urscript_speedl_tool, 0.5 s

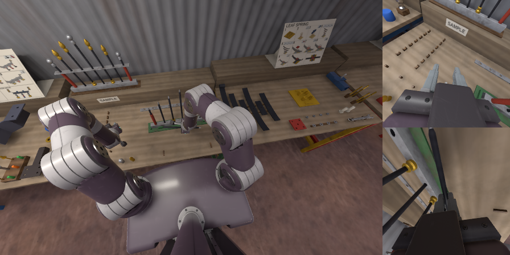R -63 810 449, -25 89 39, 1 40 -92, 11. L -492 704 394, -49 57 66, 80 0 60, 37. Base. Camera 911, 0 87 48, 100 0 0

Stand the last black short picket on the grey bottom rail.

speedl(in_tool([0.053, -0.048, -0.051, 0.54, -0.02, -0.92]), a=5) # right
rq_move(255) # right
speedl(in_tool([0.000, 0.000, 0.001, 0.00, 0.00, 0.00]), a=5) # left
rq_move(154) # left
set_base([0.000, 0.000, 0.000])
